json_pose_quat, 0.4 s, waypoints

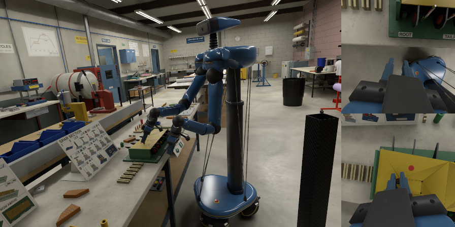R 613 212 897, 47 1 -88, -1 -100 -2, 13. L 424 351 859, 31 -14 -94, -43 -90 0, 26. Base. Camera 401 1585 1434, 0 -97 -25, -100 3 -9
{"right": {"position": [0.613, 0.212, 0.897], "rotation": [0.008, -0.970, 0.009, -0.243], "gripper": 0.013}, "left": {"position": [0.424, 0.351, 0.859], "rotation": [0.037, 0.961, -0.216, 0.169], "gripper": 0.026}, "base": [0.000, 0.000, 0.000]}

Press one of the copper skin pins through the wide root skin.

{"right": {"position": [0.612, 0.211, 0.868], "gripper": 0.000}}
